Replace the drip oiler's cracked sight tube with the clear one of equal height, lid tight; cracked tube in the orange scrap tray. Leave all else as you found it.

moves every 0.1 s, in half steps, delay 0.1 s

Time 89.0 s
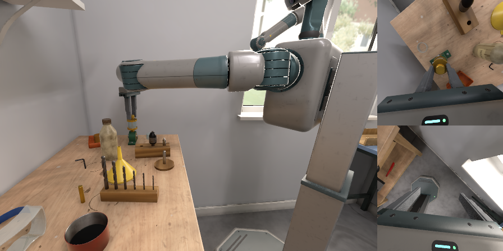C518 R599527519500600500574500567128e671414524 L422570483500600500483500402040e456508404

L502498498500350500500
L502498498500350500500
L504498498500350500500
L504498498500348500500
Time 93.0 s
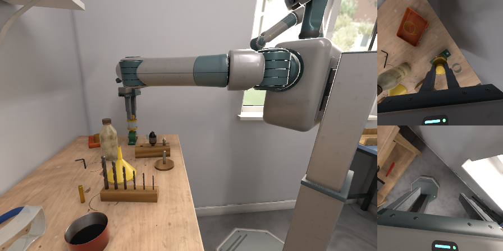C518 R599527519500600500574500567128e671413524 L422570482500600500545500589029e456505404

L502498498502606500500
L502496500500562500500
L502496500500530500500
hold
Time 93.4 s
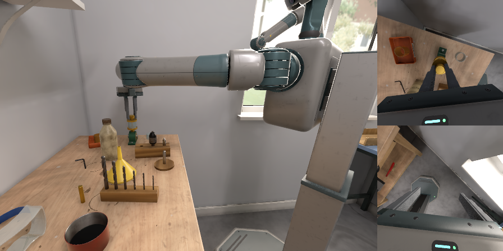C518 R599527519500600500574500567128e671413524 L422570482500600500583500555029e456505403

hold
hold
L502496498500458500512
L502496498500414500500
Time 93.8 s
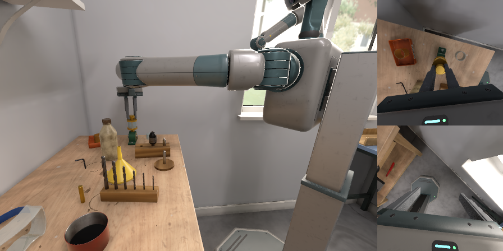C518 R599527519500600500574500567128e671413524 L422570482500600500585500552031e456505404

L502498498500380500500
L504500498500366500500
L504498500500360500500
L504498498500358500500e500496508
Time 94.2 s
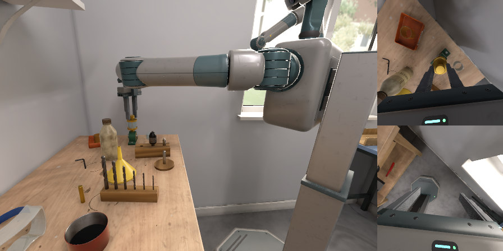C518 R599527519500600500574500567128e671413524 L422570482500600500539500592040e456505404

L502498498500358500500
L502498498500364500500
L502496498500400500500
hold
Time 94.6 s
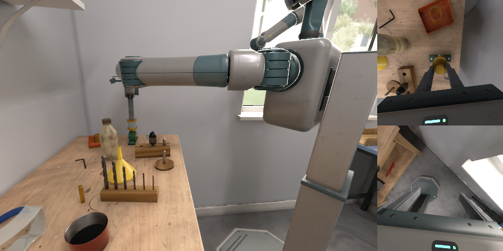C518 R599527519500600500574500567128e671414524 L422570482500600500472500596040e456505404

hold
L502498500
hold
hold
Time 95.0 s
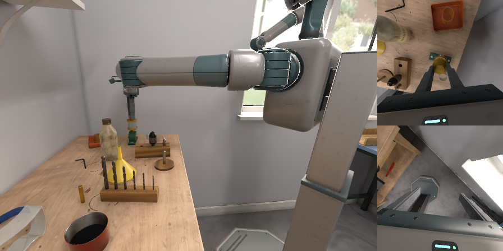C518 R599527519500600500574500567128e671414524 L422570482500600500449500586040e456505404

L502498498500546502460
L502498498500584502500
L502498498500582500500
L504498498500554500500
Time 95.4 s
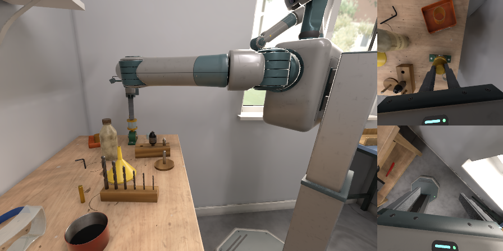C518 R599527519500600500574500567128e671414524 L422570482500600500472500596029e456505404

hold
hold
hold
hold
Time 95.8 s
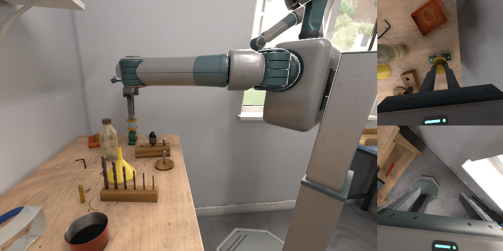C518 R599527519500600500574500567128e671414524 L422570482500600500488500599028e456505404

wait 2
L502498498500536500500
L502498498500566500500
L502498498500566500500
hold
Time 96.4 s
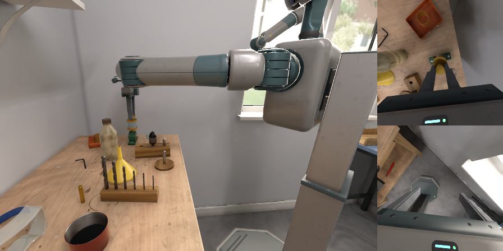C518 R599527519500600500574500567128e671414524 L422570482500600500506500600029e456505404

hold
hold
hold
hold
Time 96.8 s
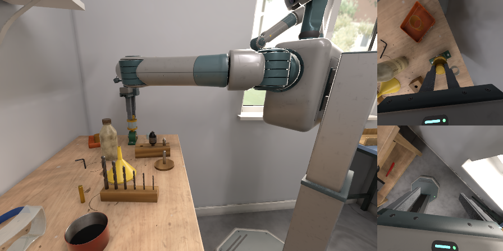C518 R599527519500600500574500567128e671414524 L422570482500600500519500598029e456505404

L502482498500502500540
L504462498500502500540
L518428494500502500540
L536404486500502500540
L560392476500502500540
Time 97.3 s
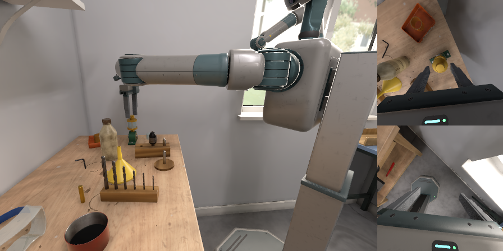C518 R599527519500600500574500567128e671414524 L422567482500600500519500598069e455502403

L580388470500500500525
L590398466500500500500
L588412466
L564440474
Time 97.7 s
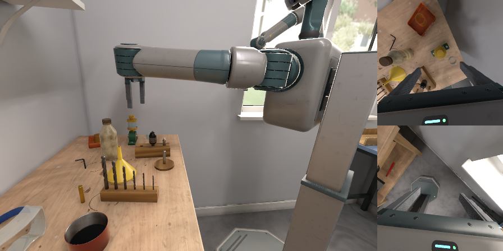C518 R599527519500600500574500567128e671414524 L433549478499600500520500598128e454495397

L538466484
hold
hold
hold
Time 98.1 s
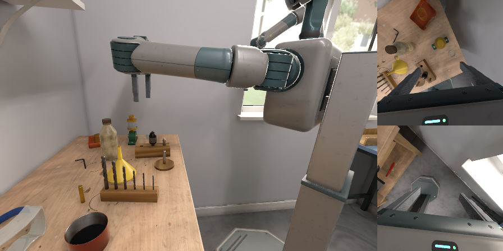C518 R599527519500600500574500567128e671414524 L441541475499600500520500598128e454493393

hold
hold
hold
hold
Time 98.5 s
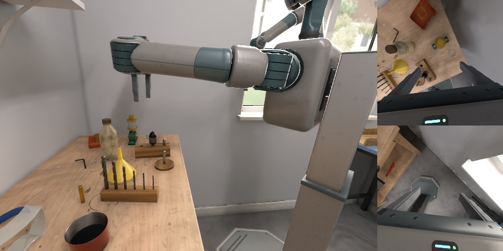C518 R599527519500600500574500567128e671414524 L441541475500600500520500598128e454493393

hold
hold
hold
hold
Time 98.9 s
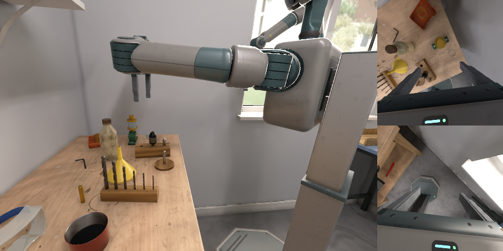C518 R599527519500600500574500567128e671414524 L441541475500600500520500598128e454493393

done
